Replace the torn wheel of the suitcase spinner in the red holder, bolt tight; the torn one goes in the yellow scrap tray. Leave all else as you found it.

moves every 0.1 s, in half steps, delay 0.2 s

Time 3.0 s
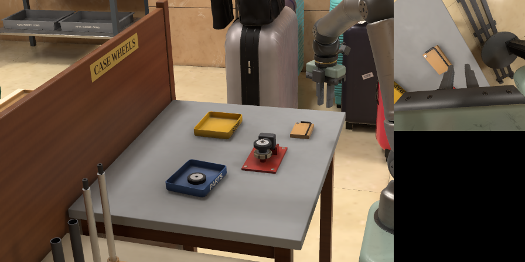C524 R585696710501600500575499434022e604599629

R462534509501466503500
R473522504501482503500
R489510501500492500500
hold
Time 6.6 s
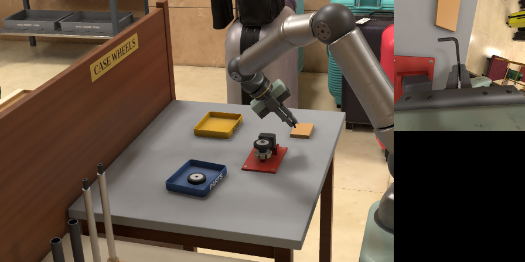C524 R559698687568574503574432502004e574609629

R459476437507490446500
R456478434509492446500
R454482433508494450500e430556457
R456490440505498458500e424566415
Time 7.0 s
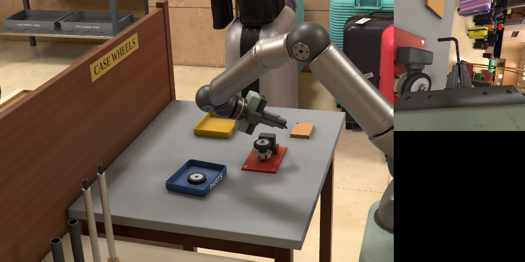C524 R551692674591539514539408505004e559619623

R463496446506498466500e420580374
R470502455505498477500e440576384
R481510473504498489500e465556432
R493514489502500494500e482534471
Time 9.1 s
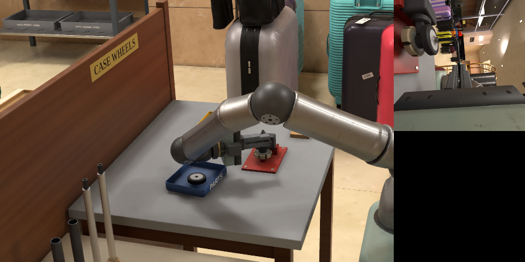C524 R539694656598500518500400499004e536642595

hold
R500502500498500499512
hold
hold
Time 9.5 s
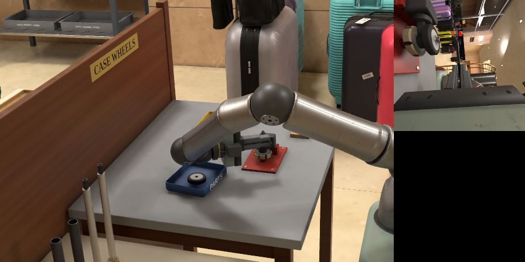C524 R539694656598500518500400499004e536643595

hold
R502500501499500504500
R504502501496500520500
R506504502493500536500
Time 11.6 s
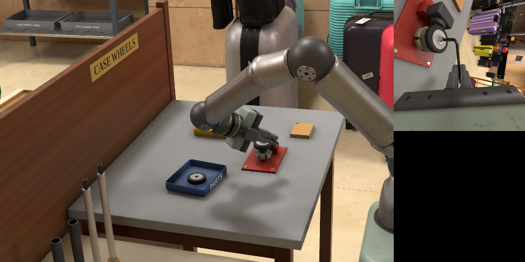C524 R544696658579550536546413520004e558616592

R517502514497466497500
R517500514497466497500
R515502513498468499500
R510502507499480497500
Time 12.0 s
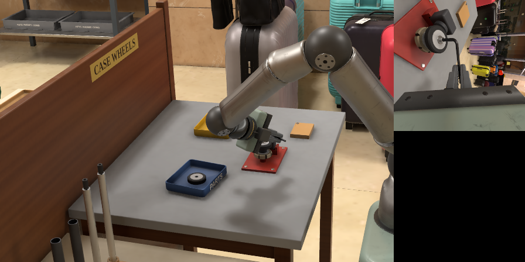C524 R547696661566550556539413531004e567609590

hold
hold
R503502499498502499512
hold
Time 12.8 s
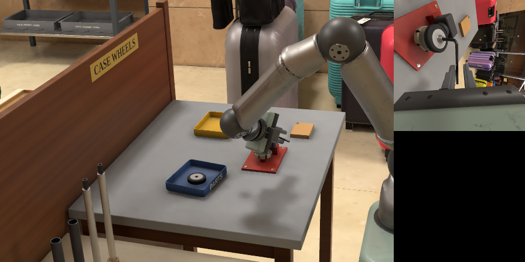C524 R549696662557550565533413537016e573606590

R497498495527508475500e435550460
R497498497532506470500
R498496499534502471500
R500496500532500470500
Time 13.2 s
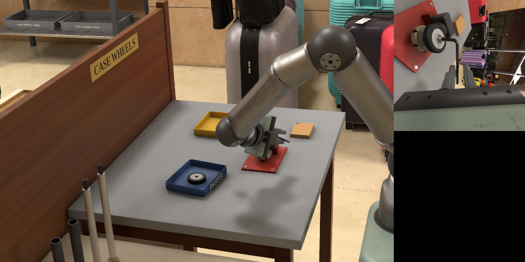C524 R549696662564537568525407527016e565611585

R497498497528500471500
R499498497518500483500
R500500500508500494484
R502500501
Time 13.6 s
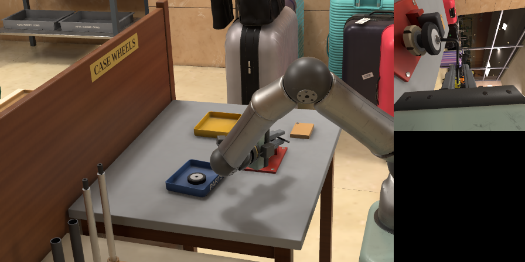C524 R548695662569508572505400506016e552625578

hold
hold
hold
hold
R500490500
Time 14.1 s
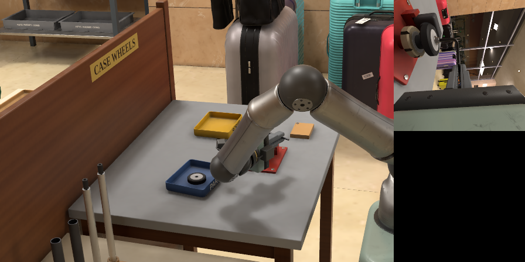C524 R548695662569499572500400499004e550627577

R503478505496500501500
R515476526489500509500
R528480551479502519500e544444539
R536490566470506528500e553438557
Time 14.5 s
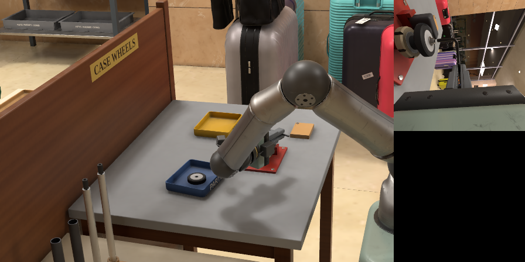C524 R549692663569502572501400502004e552625578

R539504569466510535500
R537512568464516539500
R535514562466520542500
R530516556468524542500
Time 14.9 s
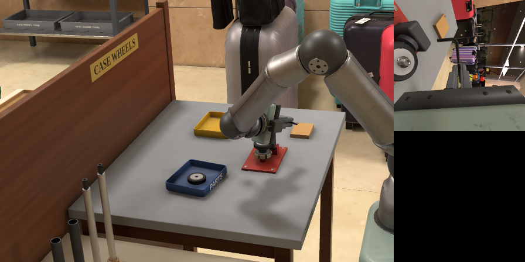C524 R556690675569529566521404520004e563612590

R528516551470528543500
R525518548473532544500
R525518546476536543500
R521520545480538542500
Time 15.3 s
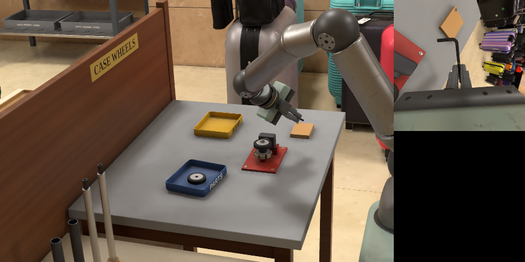C524 R564694689562569537559427535004e573605606

R520520544484542543500
R520522544490544543500
R518524543493544542500
R516528543497544541500e510508547
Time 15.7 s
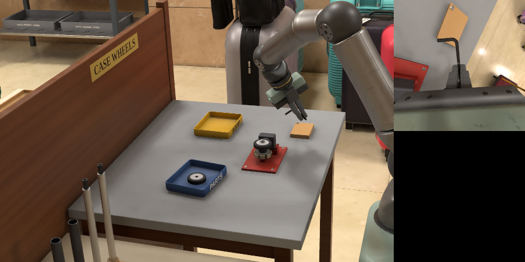C524 R569699699542590510588457519004e578605619

R516534547500546540500
R514542542504544535500
R512548535505540529500
R504544520506528521500
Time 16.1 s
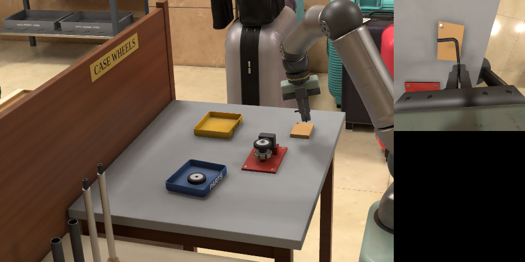C524 R573706709514599498598486486004e581606630

R501538509503516511500
R499528502501508504500
R500518500
R500508500
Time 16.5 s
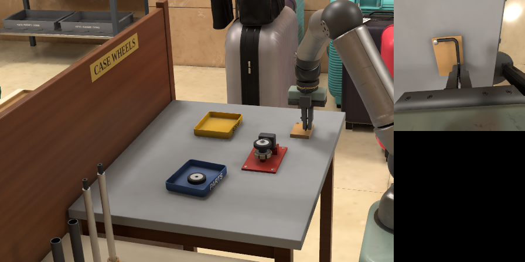C524 R574715713501600500595499468004e582608637

R500504500500498500516
hold
hold
hold
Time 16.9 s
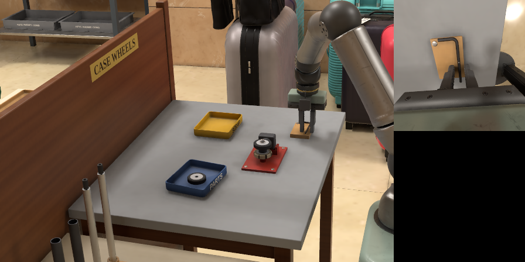C524 R574717713500600500595500468020e582609638

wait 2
R501480498500510500505
R497460497500524500500
R488450486500554500500e496488465
R476450476500582500500e487488454
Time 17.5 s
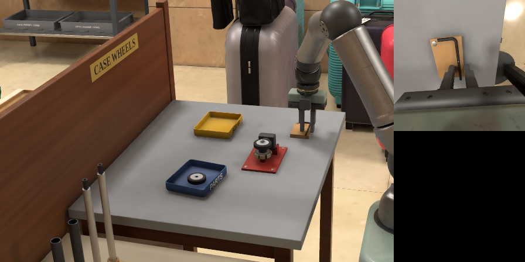C524 R574716713500600500594500465025e582609637

R470456468500596500500e484490451
R469466465500602500500e482494452
R468476462500604500500e479498455
R469482465500604500500e474502456
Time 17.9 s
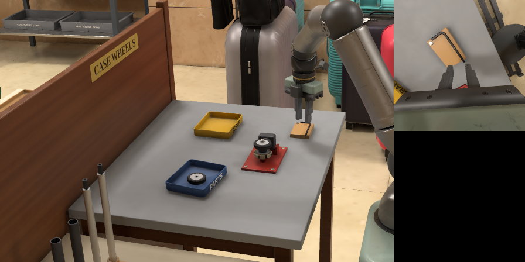C524 R569705708500600500561500421025e580606628

R469486465500604500500e471506459
R469488465500606500500e467508458
R471490466499606502500e463514457
R470494468499604502500
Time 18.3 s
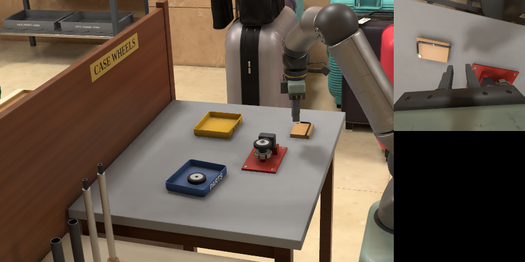C524 R562700701500600501485501401025e575606618

R469494467498604499500
R469494465498606499500e454528454
R469494465500606500500e449534450
R469496465500604500500e451540451
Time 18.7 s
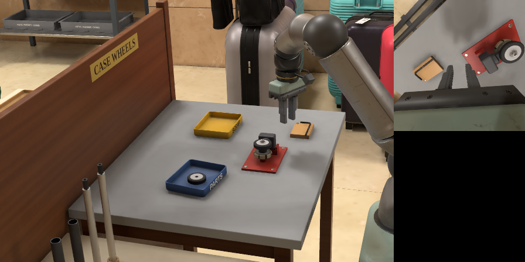C524 R555698693500600500418500443025e566610608

R467498464499604502500e453544451
R466498462499604502500e453548451
R465498459500604500500e455550450
R463502459500602500500e459554451
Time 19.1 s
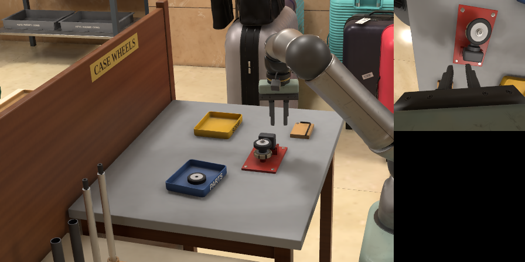C524 R549697686500600500401500511025e555619597

R463504457500592500500e465552453
R465506459500580500500e472548457
R472508468499558502500e480536471
R483510480499536502500
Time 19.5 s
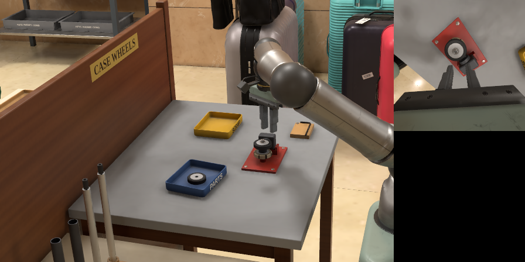C524 R540697676500600501444500583025e546630585

R492506491498516499500
hold
R499500502500500500500
R500500500
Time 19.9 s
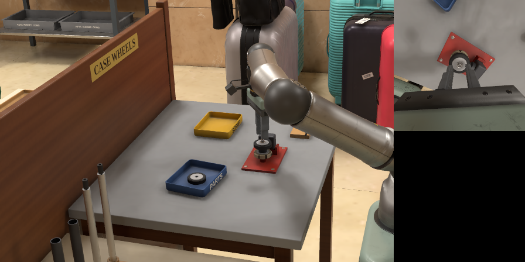C524 R536699671500600500472500596025e542636581

R500502500
R502510501
R504518501
R502518501
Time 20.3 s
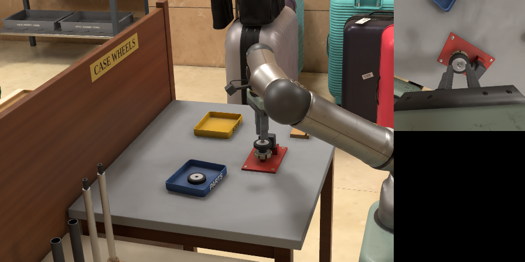C524 R536699671500600500472500596025e542636581

R500514500
hold
R500502500
R500500500500500500475
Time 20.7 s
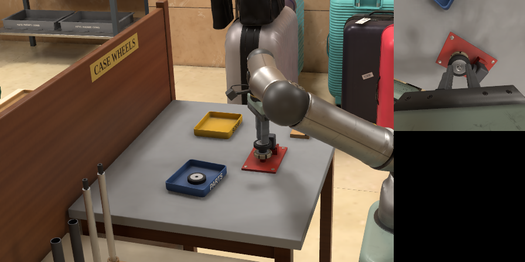C524 R536703671500600500472500596025e542637581

hold
hold
hold
R500500500500492500500
R500500500500456500500
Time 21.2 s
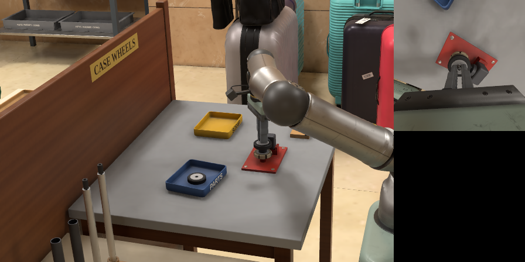C524 R536703671500600500472500596008e542637581

R500500500500418500500e525464506
R500500500500400500500
R500500500500396500500e534452513
R500500500498398499500
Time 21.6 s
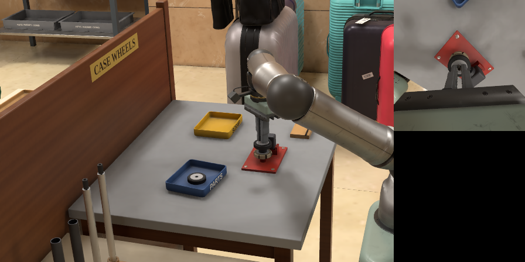C524 R536703671500600500442500582008e545633582

R500500500498398499500
R502500501500398500500e542456520
R502500501500398500500
R502500501500398500500e541460523
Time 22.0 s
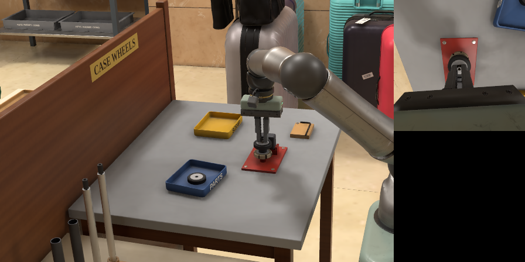C524 R536703671500600500403500525008e553621585

R502500501500398500500
R502500501501398498500
R502500501501398498500e541468530
R502500501501398498500
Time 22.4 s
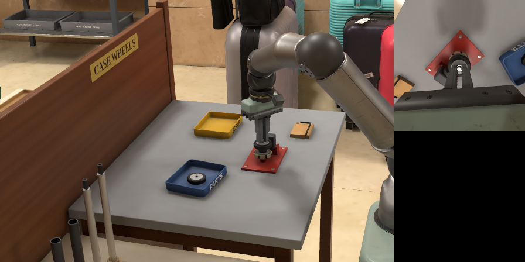C524 R536703671500600500420500441008e563612591

R502500501500396500500e537476529
R502500501500398500500
R502500501501398498500
R502500501501398498500
